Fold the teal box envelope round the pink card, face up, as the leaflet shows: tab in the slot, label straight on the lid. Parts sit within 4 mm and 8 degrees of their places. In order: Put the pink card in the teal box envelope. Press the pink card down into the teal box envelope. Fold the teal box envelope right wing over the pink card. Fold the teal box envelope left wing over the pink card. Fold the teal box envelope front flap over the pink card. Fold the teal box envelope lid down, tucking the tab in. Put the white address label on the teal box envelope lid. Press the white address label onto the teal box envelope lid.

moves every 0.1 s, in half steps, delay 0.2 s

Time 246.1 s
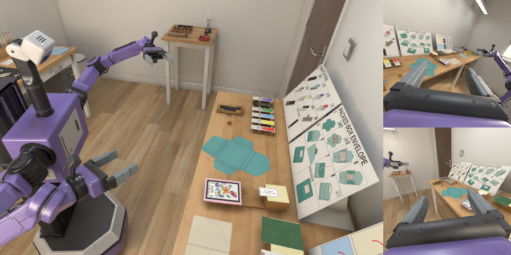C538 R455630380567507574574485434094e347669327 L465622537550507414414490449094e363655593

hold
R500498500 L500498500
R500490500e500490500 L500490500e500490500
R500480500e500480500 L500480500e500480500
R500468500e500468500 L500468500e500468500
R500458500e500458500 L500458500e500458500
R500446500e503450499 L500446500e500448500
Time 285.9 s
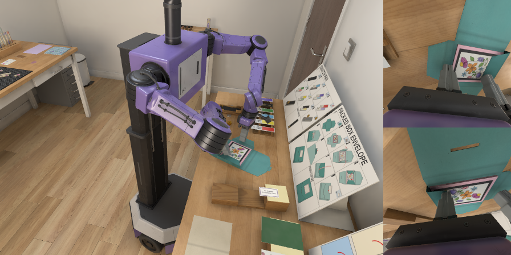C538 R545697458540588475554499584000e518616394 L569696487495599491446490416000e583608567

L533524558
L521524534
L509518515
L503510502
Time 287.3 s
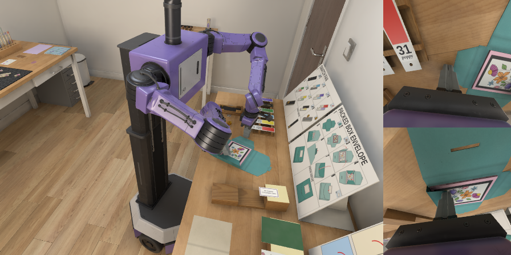C538 R545697458541588475554499584000e518616394 L573700494500600500446500416000e583606568

L497500493
L498496496
L498490496
L497482493
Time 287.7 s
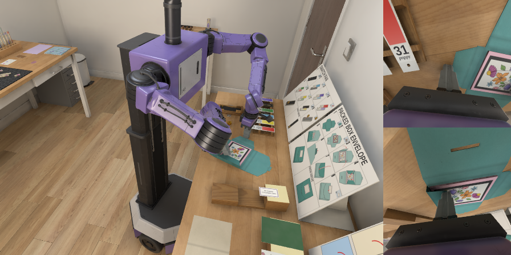C538 R545697458540588475554499584000e518616394 L573701494500600500446500416000e583606567

L494474491
L491470485
L490470482
L495484492
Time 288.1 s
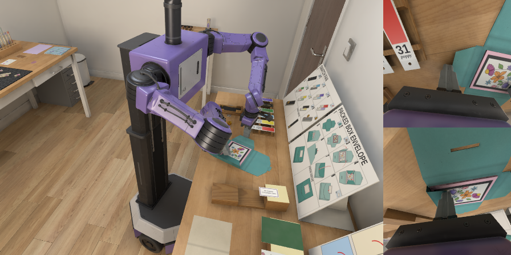C538 R545697458540588475554499584000e518616394 L573698493500600500446500416000e583605567

L506500506
L509522512
L509536512
L505532508
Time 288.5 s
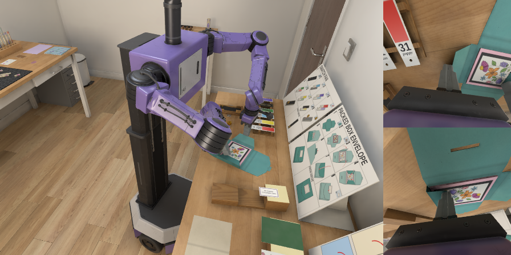C538 R545697458540588475554499584000e518616394 L573696493500600500446500416000e583604568

L502522504
L502510501
hold
hold
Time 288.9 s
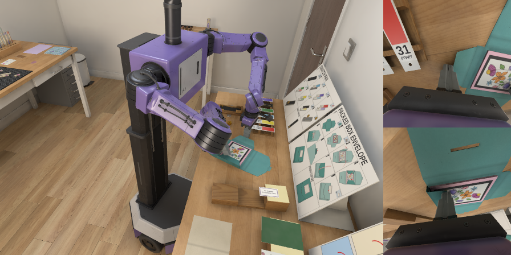C538 R545697458540588475554499584000e518616394 L573700494500600500446500416000e583606568

hold
L497500493e500508500
L495498490
L491482485
L487464480
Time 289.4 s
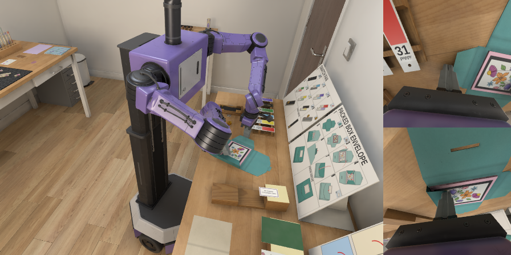C538 R545697458540588475554499584000e518616394 L573700494500600500446500416000e583607568

L479452469
L474456458
L470476453
L472502454
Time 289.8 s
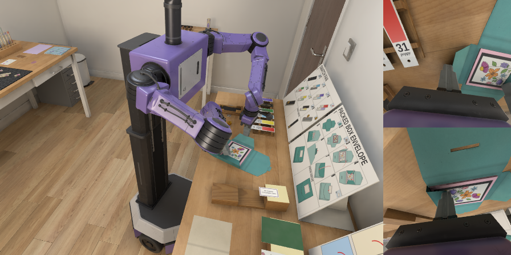C538 R545697458540588475554499584000e518616394 L571694490500600500446500416000e584605565

L483526471
L492540486
L500544500
L506538506
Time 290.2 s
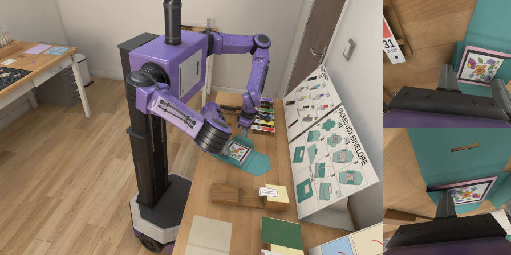C538 R545697458540588475554499584000e518616394 L567697485500600500446500416000e585606559

L502526504
L498514496
L495504492
L495494492
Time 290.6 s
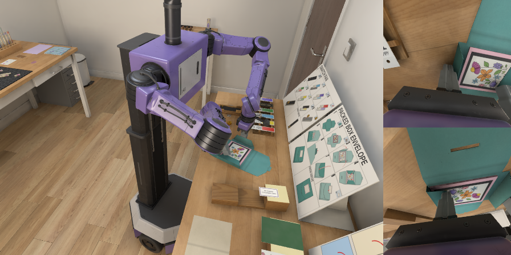C538 R545697458540588475554499584000e518616394 L568701486500600500446500416000e585609559

L495490492
L495484490
L491482485
L490482482
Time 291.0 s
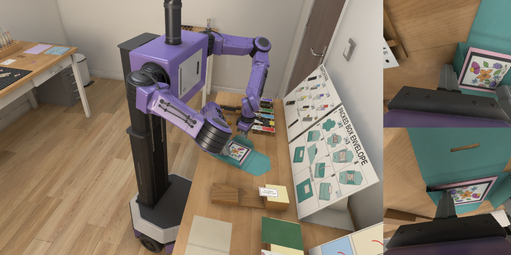C538 R545697458540588475554500584000e518616394 L567700485500600501446501416000e585608558

L488486478
L488492478497502501540
L496492476499502502540
L504492474499500502540
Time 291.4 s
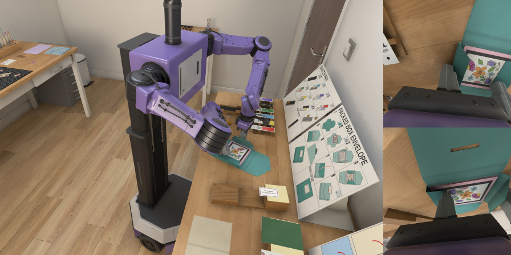C538 R545697458540588475554500584000e518616394 L566696483500600500446500416011e586607556

L510488461500500500538
L505492447
L496496427
L488498413
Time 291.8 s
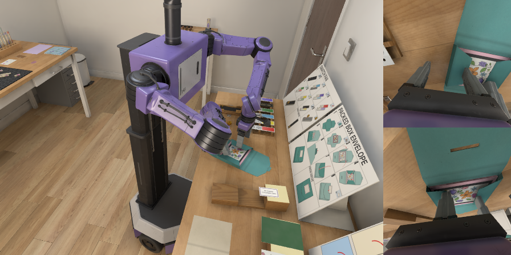C538 R545697458540588475554499584000e518616394 L566695477500600500445500416078e587607552

L478500402
L471502402
L477510427
L487518459
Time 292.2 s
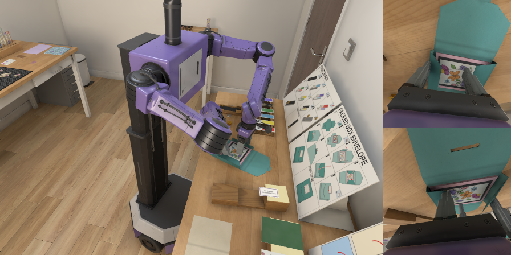C538 R545697458540588475554499584000e518616394 L563695461500600500445501416078e586609537

L497524489
R501508498 L503522499499500502500
R499498497 L503516502504500509500
R496486502501500503500 L502510501508500517500
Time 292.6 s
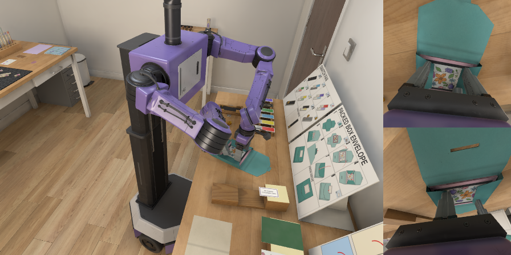C538 R545697458540588475554499584000e518616394 L562698458500600500445500416078e585611532

R476484516508500514500 L502510501513500525500
R454488533517500527500 L502508501515500526500
R438494547524500538500 L502508501512500519500
R430498553526500542500e478540486
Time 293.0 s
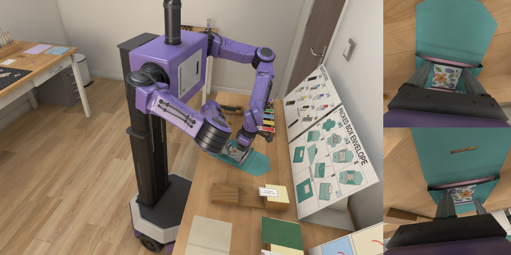C538 R542695460535591478554500584000e518616393 L562698458490599506445500416078e585612531

R428498556528500543500
R425498557528502543500
R419506558524502538500
R417514559519500530500
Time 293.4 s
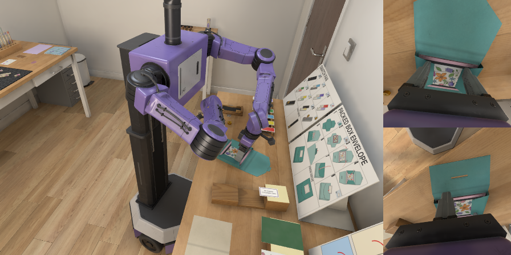C538 R531694469514599492554500584000e515622392 L562698458486599510445500416078e585612530

R422524555e496548526
R431526547
R456524529502500504500
R479516515
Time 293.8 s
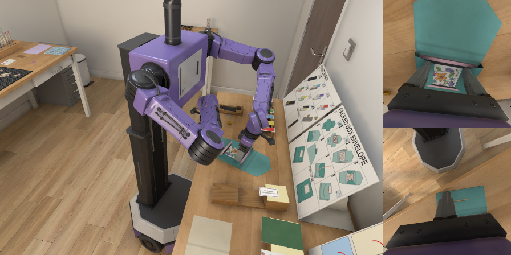C538 R518697477501600500554500584000e514629395 L562698458486599510445500416078e585612530

R496510502
R501506498
R504504498
hold
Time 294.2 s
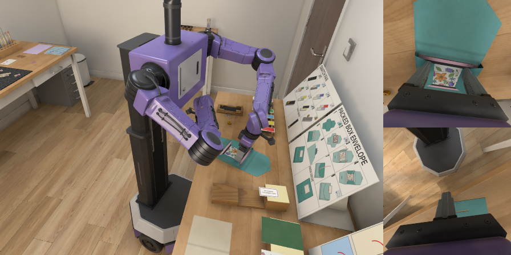C538 R516699479500600500554500584000e514631396 L562698458486599510445500416078e585612530

hold
hold
R505506496
R506510494500502500500
R510510492
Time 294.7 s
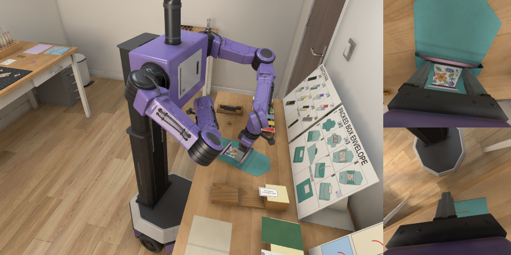C538 R516700479500600500554500584000e514632396 L562698458486599509445500416078e585612530

R510504492
hold
R508500495 L503510502499500502506
R507494497 L504510505
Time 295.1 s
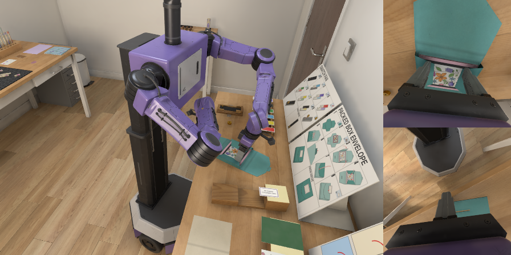C538 R517700478500600500555500583000e513632395 L562697458486599509445500416081e585612530

R507486497 L506512509
R509470496
R514456492
R527442483
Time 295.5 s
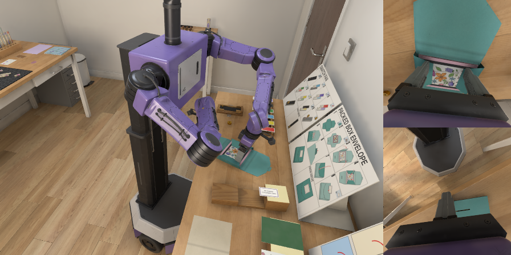C538 R517698478500600500555500583000e513631395 L562697459486599509446500416084e585612530

R534438479e502464478 L501512506
R514464492 L500512504
R487502510
R474546519
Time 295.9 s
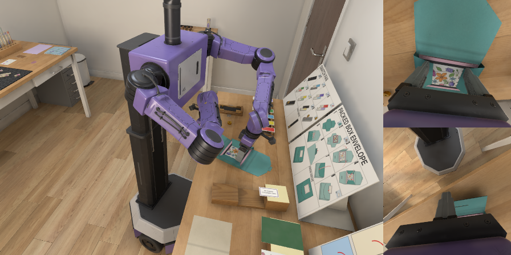C538 R520690476500600501555500583000e514626392 L563698459487599509446500416084e585612530

R478570517 L498510503
R488562509
R495540504
hold
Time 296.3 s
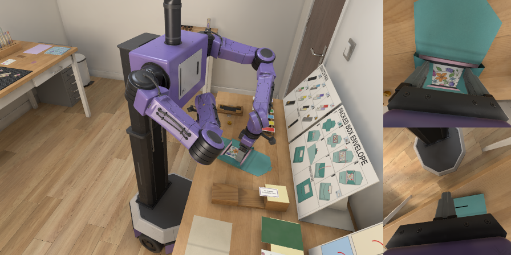C538 R516699479500600500555500583000e514630396 L563698459486599509446500416084e585612530

R500506500
hold
hold
hold
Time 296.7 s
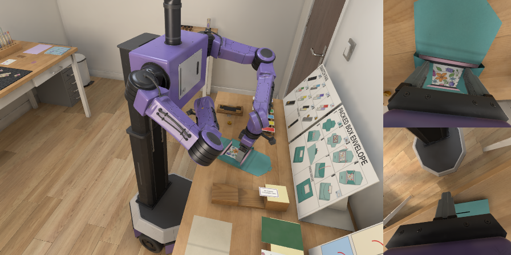C538 R516700479500600500555500583000e514631396 L563698459486599509446500416084e585612530

R509500494500498500500
R516494489
R527464483500498500500e499478483
R534432479e500464474
R553414467
R575418455
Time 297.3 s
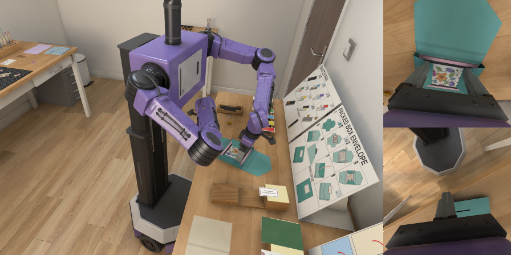C538 R518696477499600500554500584000e513629394 L563697459487599509446500416084e585612530

R590446445
R591480443
R565522460
R534554479e487522494 L497510505501500503500
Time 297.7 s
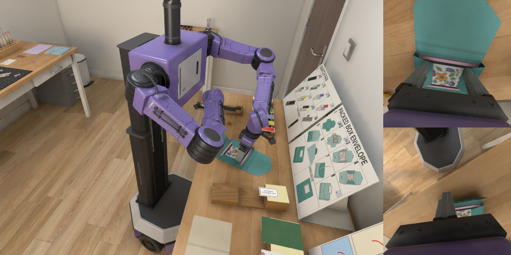C538 R530686469500600500554500584000e512621388 L563698459487599509445500416084e585612530

R507572497e488540504
R492574505
R488560509
R491544506
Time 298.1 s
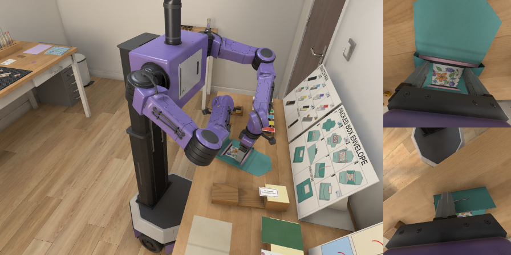C538 R533695467500600500554500584000e511625388 L563697459487599509445500416084e585612530

R500526500
R508512495
R508502495
R508494495
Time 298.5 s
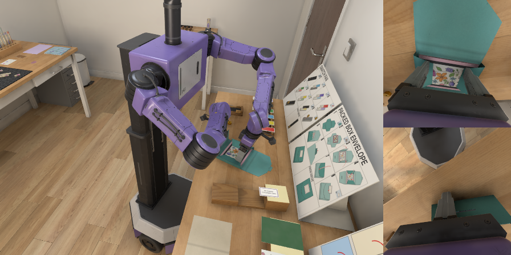C538 R532700468500600500554500584000e510628389 L563697459487599509445500416084e585612530

R510488495
R514482492
R518480490
R522480488
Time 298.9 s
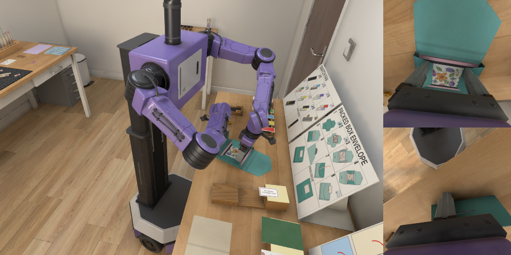C538 R533699467499600500554500584000e510627389 L563697459487599509446500416084e585612530

R525486487
R523492489
R520492491
R514488492
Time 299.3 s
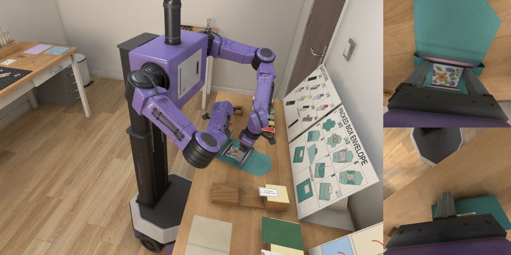C538 R535697466500600500554500584000e510625388 L563697459487599509446500416084e585612530

R517490492
R522492488
R519502488
R518508490
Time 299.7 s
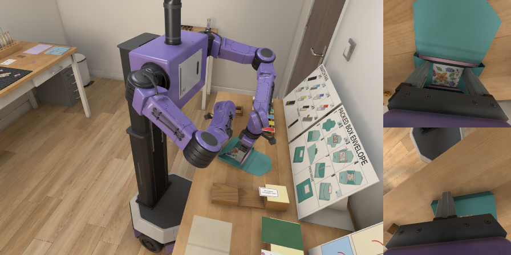C538 R537695465500600500554500584000e510623387 L563697459487599509446500416084e585612530

R511512493
R508512495
L499512506
R504510498 L501512510
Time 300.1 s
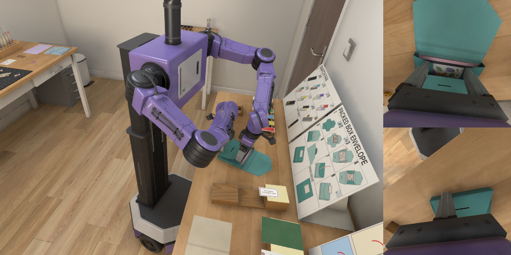C538 R539696464500600500554500584000e510623387 L563697459487599509445500416084e585612530

hold
hold
hold
L499510506
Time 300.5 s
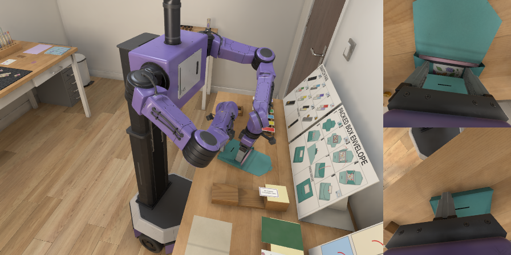C538 R539696464500600500554499584000e510623387 L563697459487599509445500416083e585612531

hold
hold
L501510510
L502510513
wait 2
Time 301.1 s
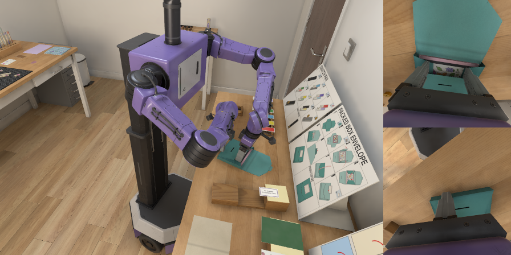C538 R539696464500600500554499584000e510623387 L563697459487599509445500416083e585612531

L502510508
L500510504
hold
hold
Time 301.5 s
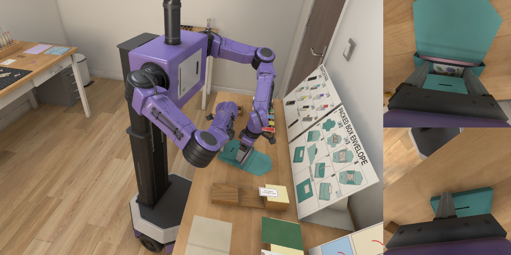C538 R539696464500600500554499584000e510623387 L563697459487599509445500416083e585612531

hold
L500488504
L503468499499498502460
L523456479494496491460
L545456453487494480460
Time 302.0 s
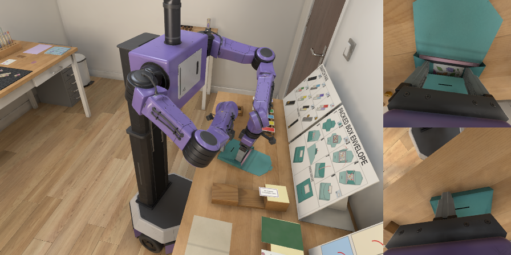C538 R539696464500600500554500584000e510623387 L563697459486599509445500416084e585611531

L565474432488494478460
L577492425491496485461
L584506420494498491500
L589514416495500492500
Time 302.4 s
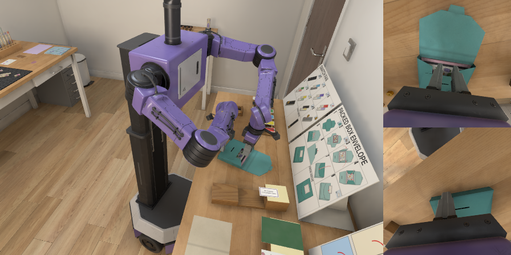C538 R539696464500600500554500584000e510623387 L571691451495600503448500415000e585608528

L591522417495500492500
L588530422
L573538439
L557542457
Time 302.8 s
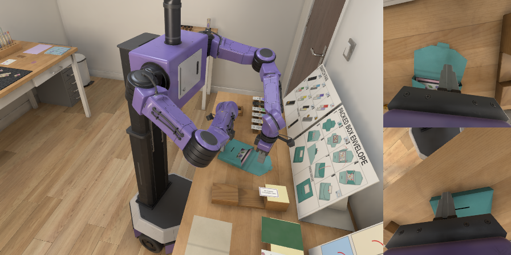C538 R539696464500600500554500584000e510623387 L583693440499600501448500415000e581611517

L534536476
L516524489
L504514498
L502508501498500499500
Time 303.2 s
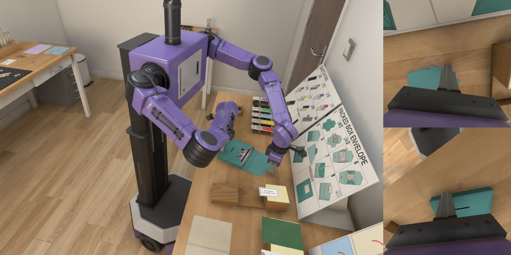C538 R539696464500600500554500584000e510623387 L591698433499600501448500415000e577615510

L499506502
hold
hold
hold
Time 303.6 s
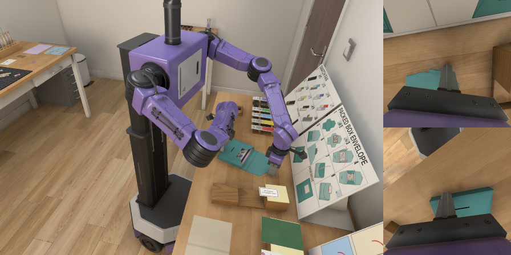C538 R539696464500600500554500584000e510623387 L591700433500600500448500415000e577615510

hold
L503502499
L502504501
L498508503
L494508506
L491508506
L492504505
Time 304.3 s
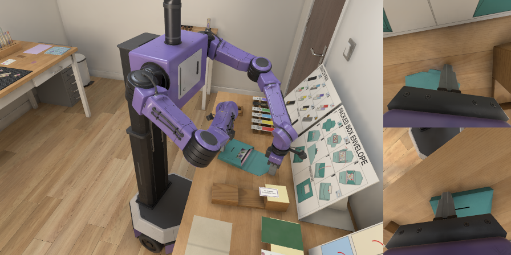C538 R539696464501600500554500584000e510623387 L591700433500600500448500415000e577616511

hold
L493498503
L493492503
L492478505
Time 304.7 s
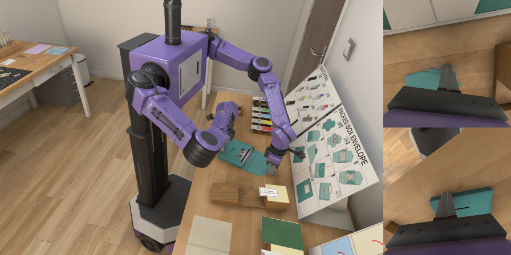C538 R539696464500600500554500584000e510623387 L590701434501600499448500415000e578615511

L490464505
L478446512
L460428523
L467440520500500500500
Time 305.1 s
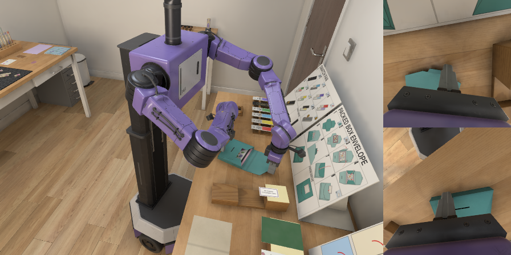C538 R539696464500600500554500584000e510623387 L590697434501600499448500415000e579612513

R502510497500500500500 L496482502497500493500
L536524484490500482500
L560544476485500472500
L563546489478500463500
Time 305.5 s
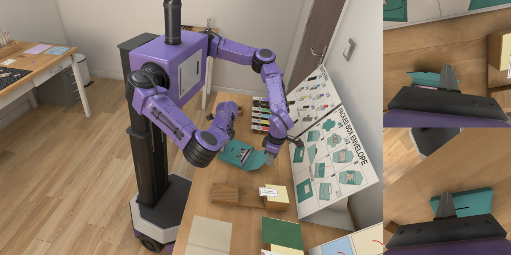C538 R539696464501600500554500584000e510623387 L588690435505600497448500415000e581609516

L553542516476500459500e515520552
L538532530477500465500
L522520525484500476500
hold
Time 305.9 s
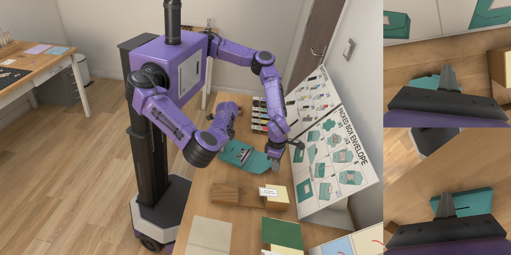C538 R539696464501600501554499584000e510623387 L597696436524596485448500415000e582612521

hold
hold
hold
hold
